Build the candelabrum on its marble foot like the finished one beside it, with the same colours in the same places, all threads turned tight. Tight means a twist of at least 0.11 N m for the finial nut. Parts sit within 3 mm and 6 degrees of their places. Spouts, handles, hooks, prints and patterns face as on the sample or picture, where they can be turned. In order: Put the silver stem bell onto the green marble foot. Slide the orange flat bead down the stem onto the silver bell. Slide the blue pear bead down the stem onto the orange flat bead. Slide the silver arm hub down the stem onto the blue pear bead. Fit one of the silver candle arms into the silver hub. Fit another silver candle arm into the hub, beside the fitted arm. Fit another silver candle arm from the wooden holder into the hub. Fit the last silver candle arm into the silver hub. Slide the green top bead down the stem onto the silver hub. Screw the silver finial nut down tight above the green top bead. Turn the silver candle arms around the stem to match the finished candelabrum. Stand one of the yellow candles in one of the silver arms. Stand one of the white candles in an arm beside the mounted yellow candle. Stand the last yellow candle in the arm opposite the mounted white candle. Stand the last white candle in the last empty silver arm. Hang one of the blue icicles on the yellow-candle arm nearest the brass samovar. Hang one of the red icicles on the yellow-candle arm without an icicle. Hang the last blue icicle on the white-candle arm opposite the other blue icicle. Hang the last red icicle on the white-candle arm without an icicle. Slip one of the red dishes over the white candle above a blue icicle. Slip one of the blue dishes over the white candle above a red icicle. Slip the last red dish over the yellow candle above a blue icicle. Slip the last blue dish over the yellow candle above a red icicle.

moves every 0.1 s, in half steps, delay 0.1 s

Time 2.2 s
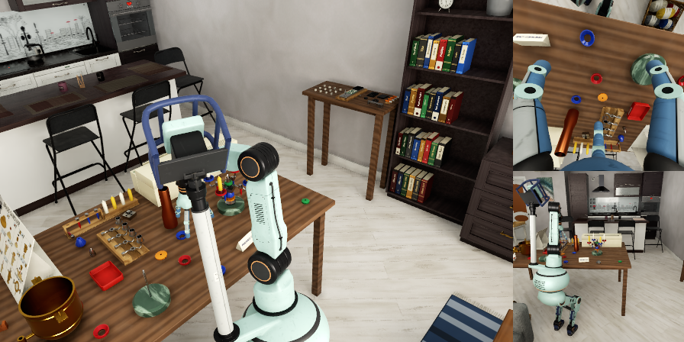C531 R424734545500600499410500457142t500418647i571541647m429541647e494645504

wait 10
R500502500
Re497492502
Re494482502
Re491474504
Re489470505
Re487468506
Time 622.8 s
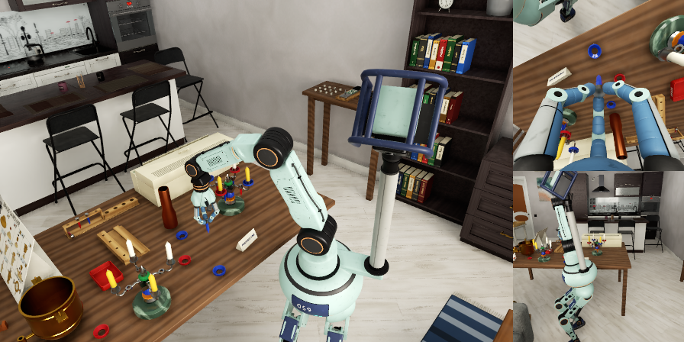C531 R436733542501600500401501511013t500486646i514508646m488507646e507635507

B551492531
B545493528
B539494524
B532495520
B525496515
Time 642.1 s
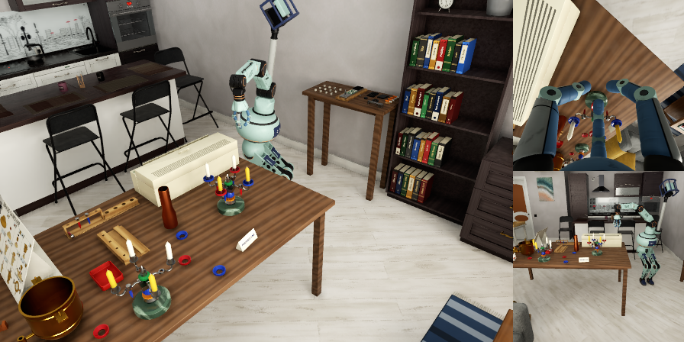C531 R468718741500600500577500437028t500478646i519511646m481511646e494663823

B429502544
B430502544
B432502542
B435502541
B437501540
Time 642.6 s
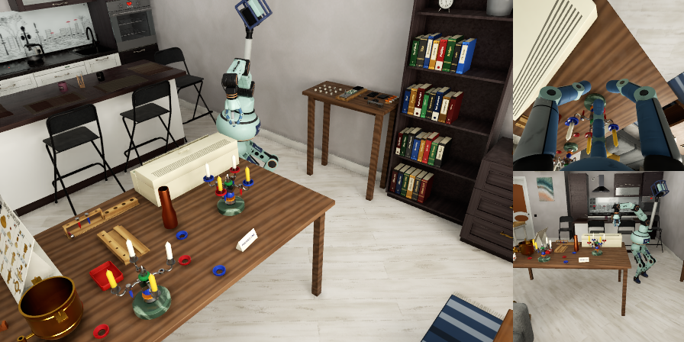C531 R458718748500600500587500450028t500478646i519511646m481511646e470663833

B438501538
B441502536
B444502535
B447502533
B450502531
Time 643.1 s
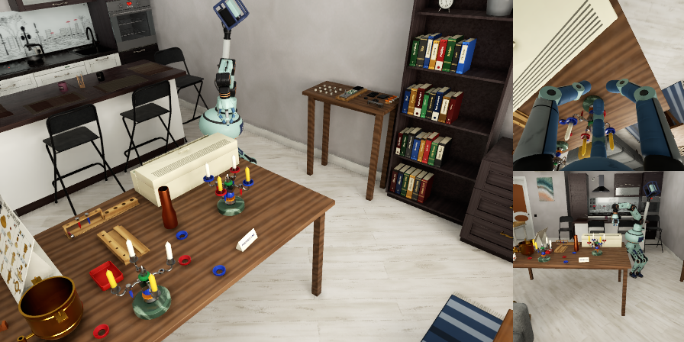C531 R448718753500600500593500463028t500478646i519511646m481511646e448663838

B453502529
B456501528
B459501526
B463502523
B466502521
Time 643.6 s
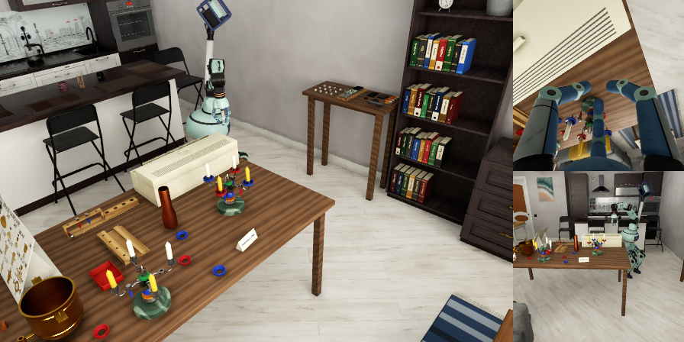C531 R441718755500600500596500473028t500478646i519511646m481511646e430663840

B470501519
B474501517
B478501514
B481501511
B485501509
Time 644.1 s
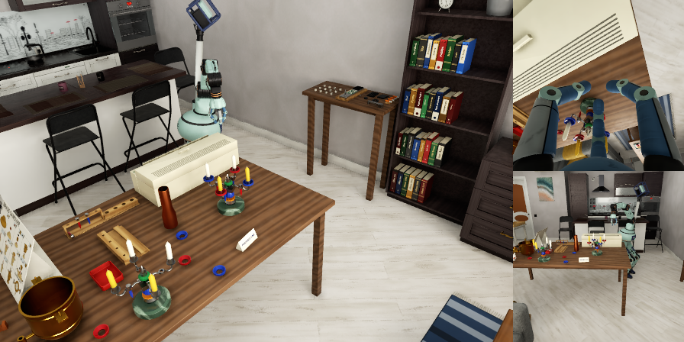C531 R436718756500600500598500479028t500478646i519511646m481511646e419663841

B489501507
B493501504
hold
hold
hold
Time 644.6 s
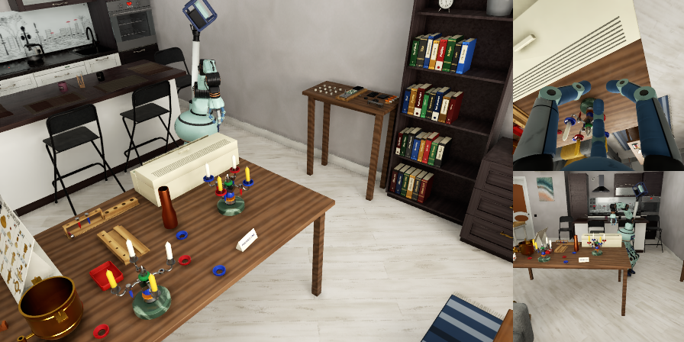C531 R434718757500600500598500481028t500478646i519511646m481511646e416663841

hold
hold
hold
B496499503
B489497509
B479494515
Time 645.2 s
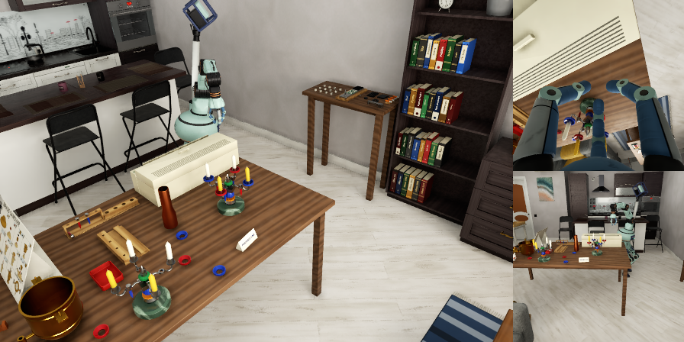C531 R435718757500600500598500481028t500478646i519511646m481511646e415663841

B470492522
B462489528
B455487533
B448485538
B443483542
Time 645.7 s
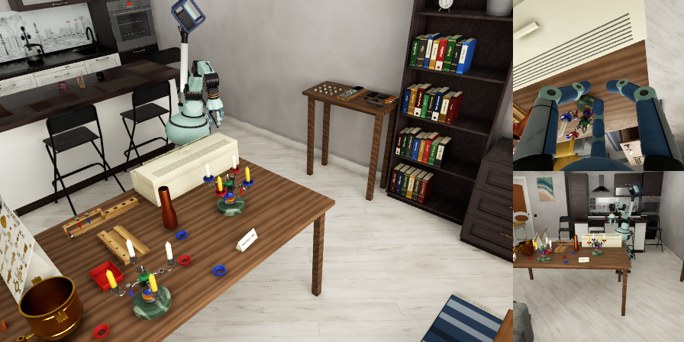C531 R432718752500600500600500491028t500478646i519511646m481511646e406663835

B440481544
B437480547
B435480549
B434479550
B435480549
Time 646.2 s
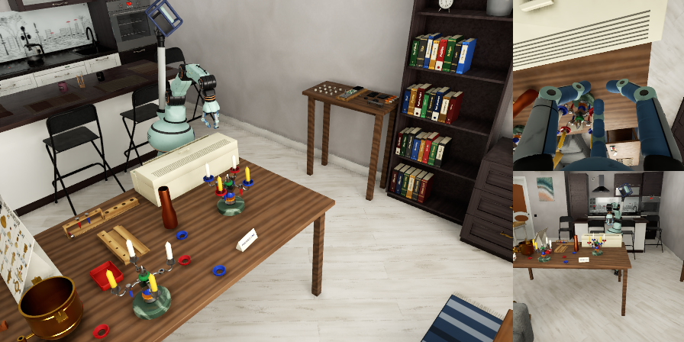C531 R428718743500600500600500509028t500478646i519511646m481511646e388663820

B436480548
B439481545
B442482543
B448485539
B454487534
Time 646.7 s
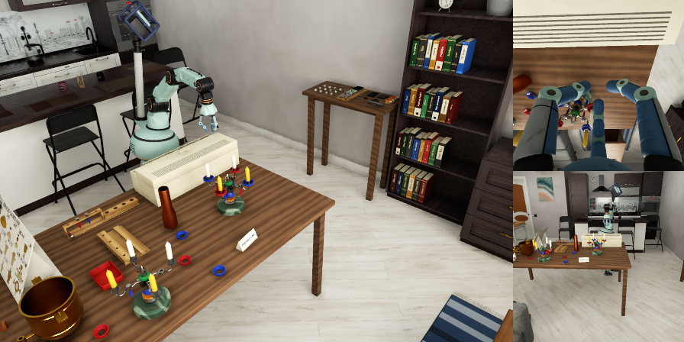C531 R425718734500600500597500526028t500478646i519511646m481511646e373663803

B462489528
B470491523
B478494517
B486496510
B494498503
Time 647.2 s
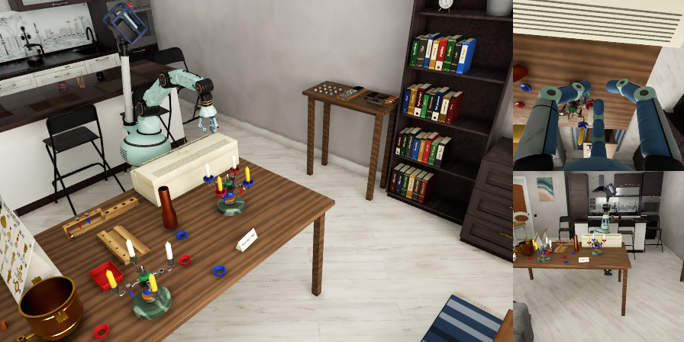C531 R425718729500600500594500535028t500478646i519511646m481511646e366663792

B494498495
B487497486
B476494477
B466491469
B457489461
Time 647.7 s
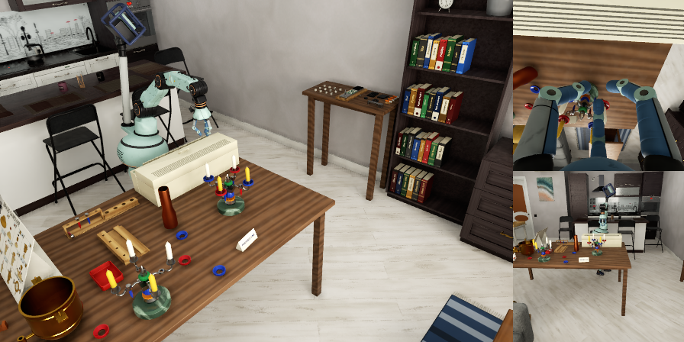C531 R412718715500600500596500529028t500478646i519511646m481511646e356663780

B450488454
B444487448
B440486444
B435485440
B433485438
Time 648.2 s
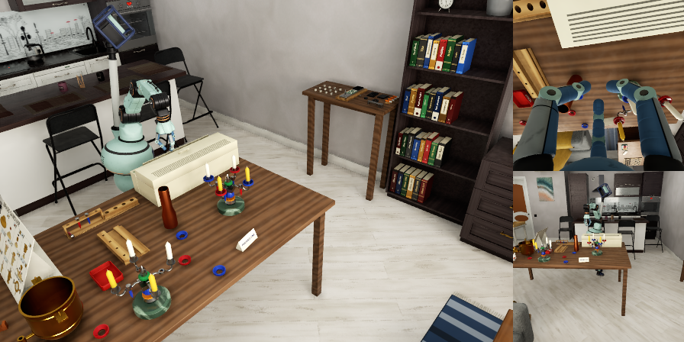C531 R371718678500600500599500512028t500478646i519511646m481511646e331663756

B433485438
B435485439
B437486441
B440486444
B445487449
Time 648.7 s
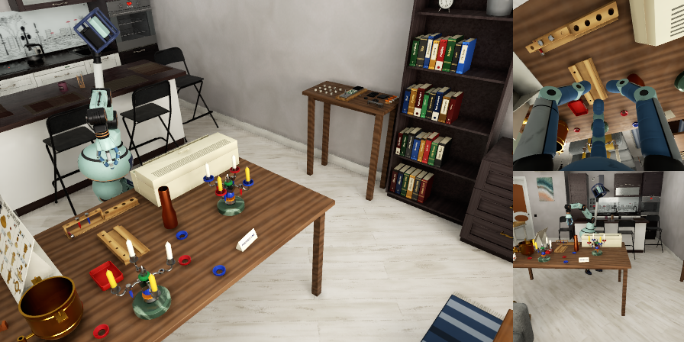C531 R308718642500600501599500489028t500478646i519511646m481511646e287663726

B452489455
B459490461
B468492470
B477494478
B487496487
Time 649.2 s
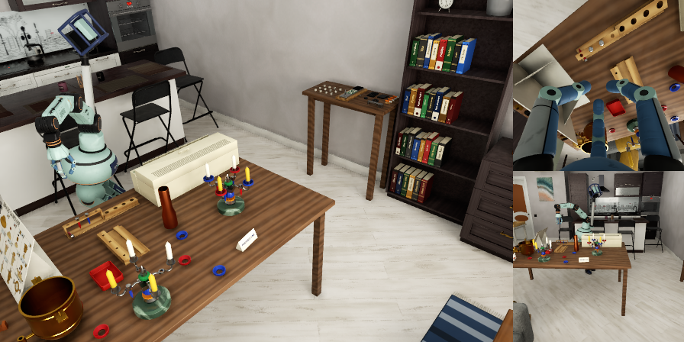C531 R263718627501600501597500474028t500478646i519511646m481511646e252663713

hold
hold
hold
hold
hold
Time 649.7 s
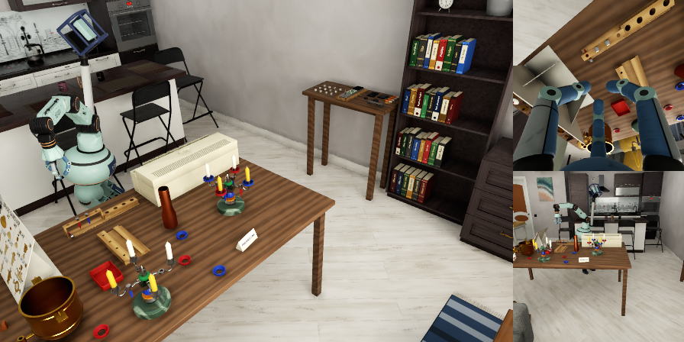C531 R259718626500600500596500473028t500478646i519511646m481511646e248663711

R497520502500502500500
R497542507500506500500
R497568509500512500500
R495586510500514500500
R493596512500514500500
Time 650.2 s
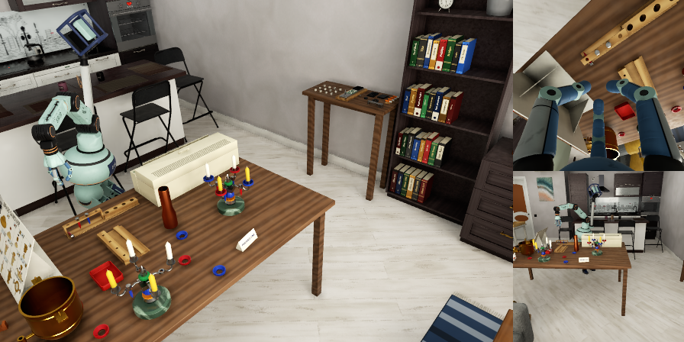C531 R258729628500600501594500467028t500478646i519511646m481511646e248661713

R493600512500516500500
R493600512500516500500
R495598510497514499500
R495600508497516499500
R496600505500516500500
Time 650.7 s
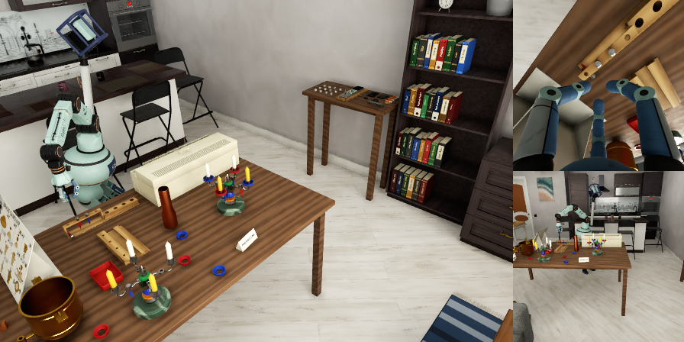C531 R257756630500600500589500454028t500478646i519511646m481511646e249663712

R498594504500514500500
R499584503500512500500
R499562503500510500500
R500540500498506501500
R500518500
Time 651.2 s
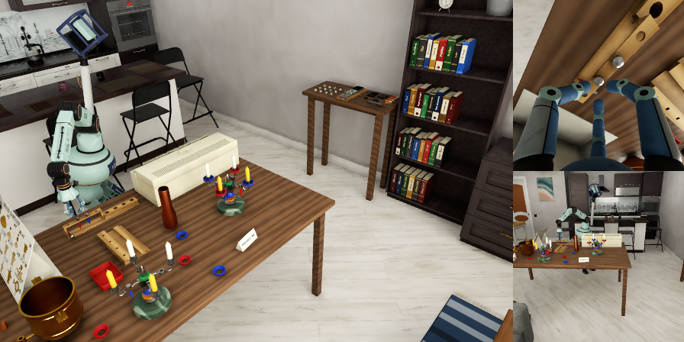C531 R256778631500600500583500444028t500478646i519511646m481511646e250671706

R500504500500502500500
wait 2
R500500500
hold
R503500501
hold
